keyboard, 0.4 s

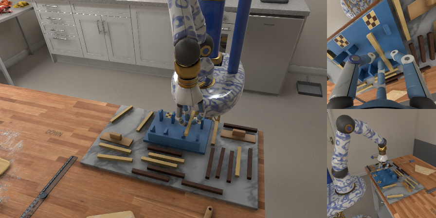R 73 536 602, 6 100 -1, 22 -2 -98, 15, tips 0 -15 146, 15 8 146, -13 7 146. Base. Camera 625, -2 63 78, 100 3 0

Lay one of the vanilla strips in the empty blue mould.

> f36 x3
